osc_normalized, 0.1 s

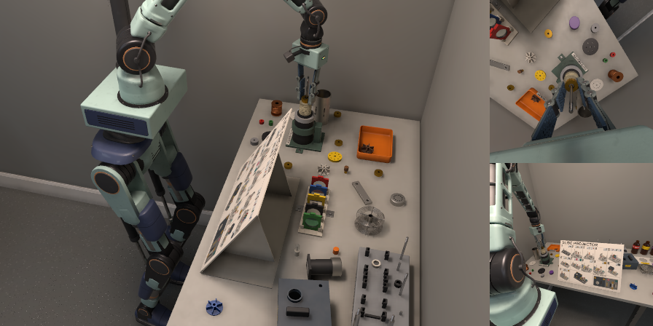R 476 238 184, 1 0 -100, -92 39 -1, 29. Base. Camera 697 -1123 1109, -22 71 -66, 95 30 0

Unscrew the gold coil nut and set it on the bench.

[0.003, 0.003, 0.000, 0.000, -0.003, 0.332, 1.00, 0.000, 0.000, 0.000]
